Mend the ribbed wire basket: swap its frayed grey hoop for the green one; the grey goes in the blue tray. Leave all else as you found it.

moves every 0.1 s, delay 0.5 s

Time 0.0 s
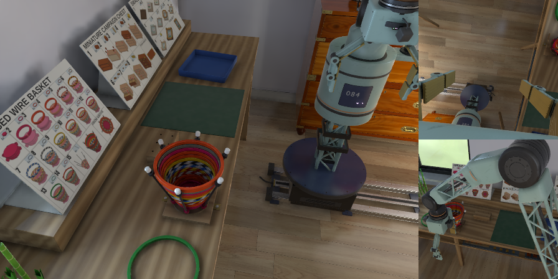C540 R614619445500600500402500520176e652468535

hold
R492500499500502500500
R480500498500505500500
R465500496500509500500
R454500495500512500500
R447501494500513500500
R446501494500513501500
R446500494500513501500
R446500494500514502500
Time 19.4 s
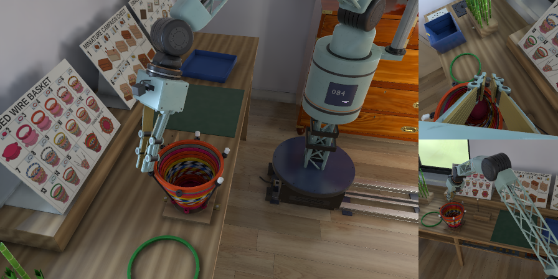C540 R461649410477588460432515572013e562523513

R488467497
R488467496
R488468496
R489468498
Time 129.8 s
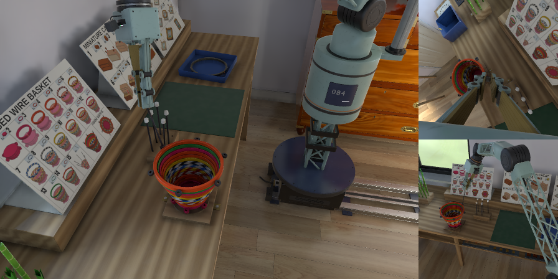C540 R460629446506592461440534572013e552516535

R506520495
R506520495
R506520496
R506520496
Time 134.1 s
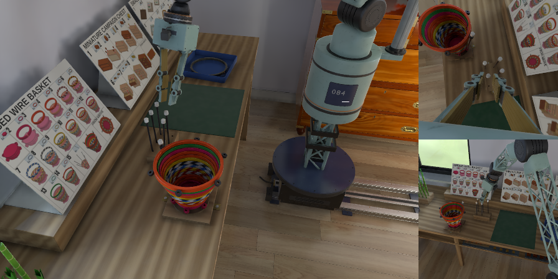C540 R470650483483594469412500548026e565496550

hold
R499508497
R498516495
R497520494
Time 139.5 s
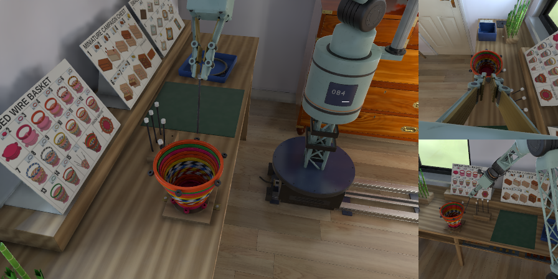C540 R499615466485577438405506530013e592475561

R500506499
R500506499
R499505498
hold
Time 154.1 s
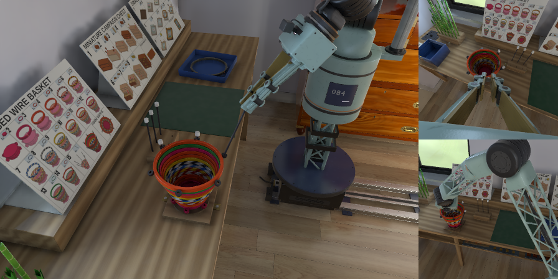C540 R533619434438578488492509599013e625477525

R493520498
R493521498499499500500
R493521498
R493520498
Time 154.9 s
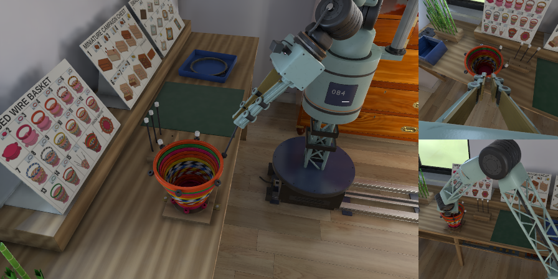C540 R528633433438578487492509599013e619484517

R493520498499500500500
R493520498
R494517498
R496513498
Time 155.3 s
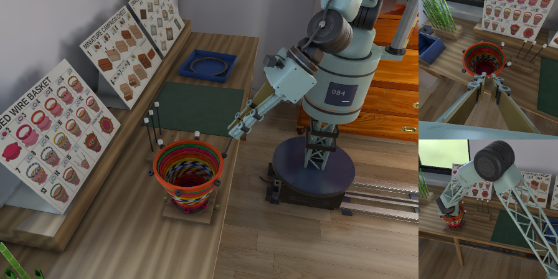C540 R524643431438578487492509599013e615489511

R498507499
hold
hold
hold
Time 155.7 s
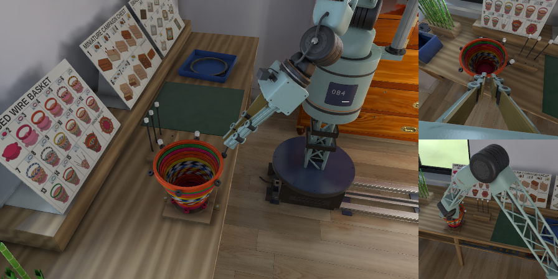C540 R521651430439578487492510599013e610494507

hold
R500502500
R499504500
R499505500
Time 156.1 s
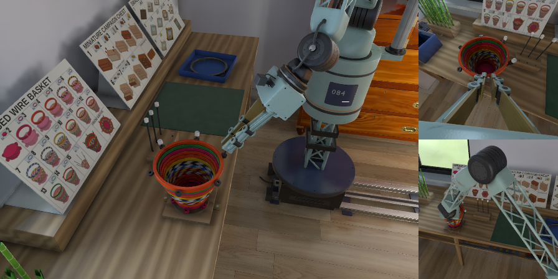C540 R521652430438578487492510599013e610495506

R499504500
R499504500
R498505499
R498505499
R499504500500500500513
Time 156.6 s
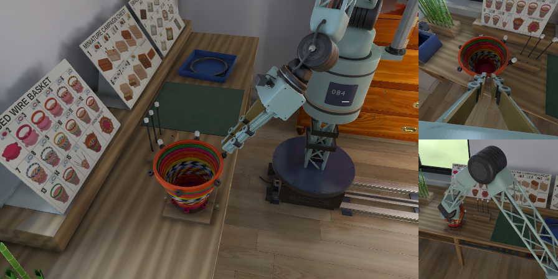C540 R521654430439578487492510599013e609495505

R499502500
hold
hold
hold
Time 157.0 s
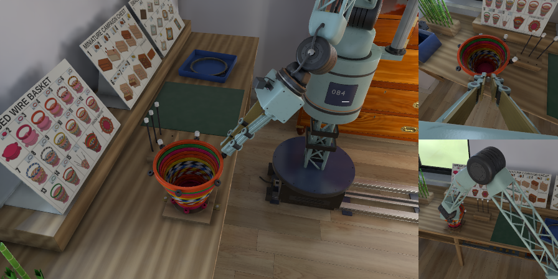C540 R520656430439578487492510599013e608497504

hold
hold
hold
R508490501
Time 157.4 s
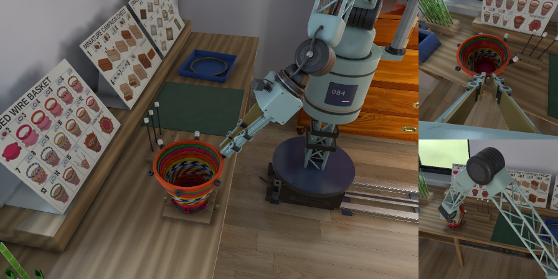C540 R520656430439578487492510599027e608497504

R515480504501500499500
R512475513503498496500
R500479520505497493500
R487488523506497491500
R482495522506497490500
R477500522506496489500
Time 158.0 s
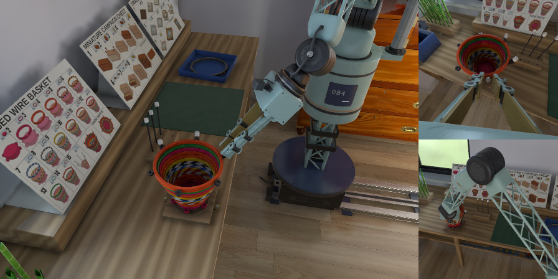C540 R522654430439578487492510599026e611494506

R476499524506496489500
R475498524506496490500
R473500525506495490500
R470500529506495490500
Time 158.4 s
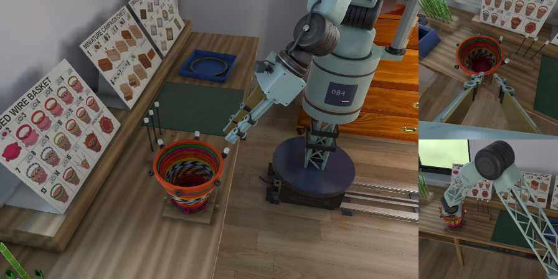C540 R521646438446584490488505599026e608489515

R466499533505495490500
R463498535504494490500
R461499537503493492500
R460499538502493494500
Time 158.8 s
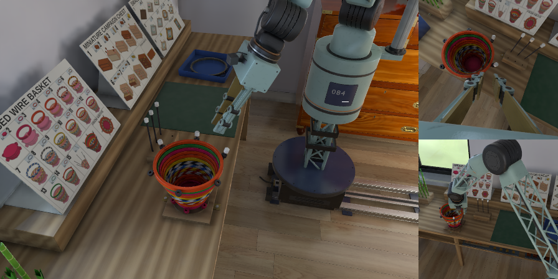C540 R511646448460591495482498598026e598489521

R461498538501493496500
R461498539499494498500
R461498538498494500500
R460499538497493502500
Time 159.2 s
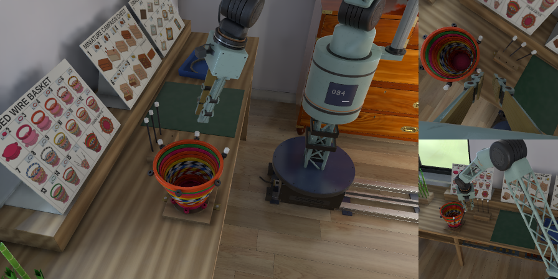C540 R494645464475597498472495596027e585492529

R461501536497493503500
R463505533497494504500
R470511524497496503500
R482517511
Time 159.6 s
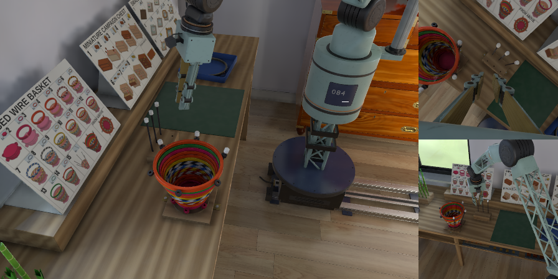C540 R480645478480598496463497593026e574494539

R493517501500500502500
hold
hold
hold
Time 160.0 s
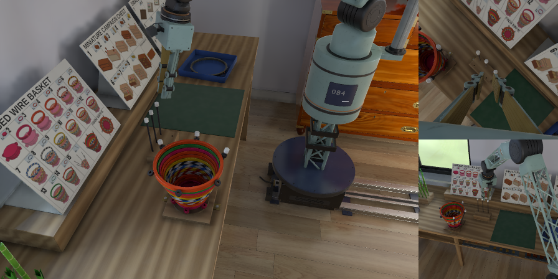C540 R463646492479597489454500589026e566497548

hold
hold
R498509499
R496517497
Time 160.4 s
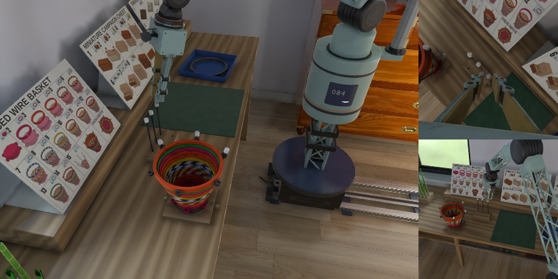C540 R460651493478597488454500589026e563499547

R495521497
R496517498
R498510499
R499504499
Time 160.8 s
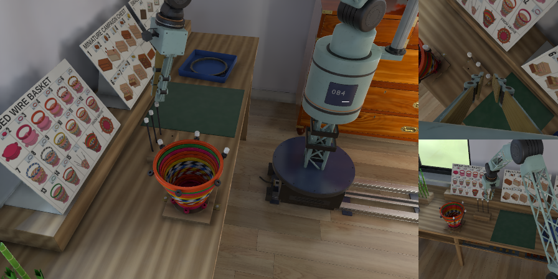C540 R460651493477597488454500589026e563499547

hold
R500500500500500500473
hold
hold
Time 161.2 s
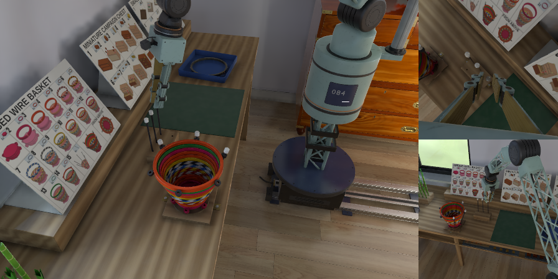C540 R458659492477597489454500589026e559504545

hold
hold
hold
hold
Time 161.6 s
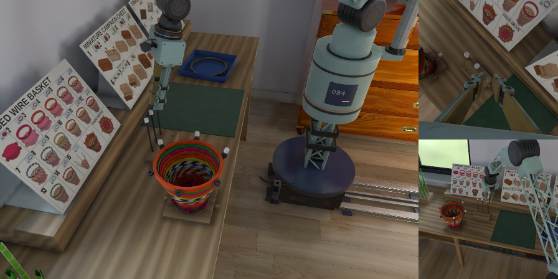C540 R458659492477597489454500589023e559504545

hold
R500492500
R500484500
R501477501
R501477501
R501477501
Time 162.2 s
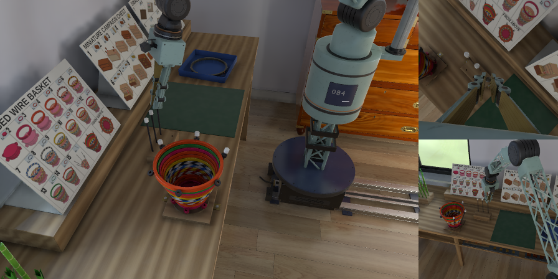C540 R458659492477597488454500589013e559504545

R500477500
R499479499
R499483499
R500492500
